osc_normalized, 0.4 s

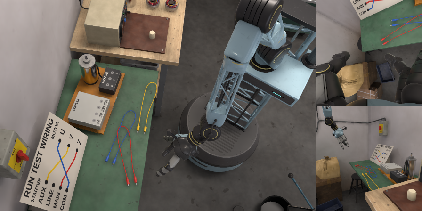R 735 -138 334, 56 -35 -75, -83 -25 -50, 96, tips 0 -66 176, 30 125 157, 0 53 178, -30 125 157. Base. Camera 1131 -18 1690, -40 -19 -90, -53 84 6

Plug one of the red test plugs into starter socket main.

[0.139, -0.213, -0.375, 0.627, -0.019, -0.255, 0.14, 0.000, 0.063, -0.002, 0.000, 0.000, 0.000, 0.000, -0.083, -0.110, 0.000, 0.000, 0.000, 0.000, 0.000, 0.000]
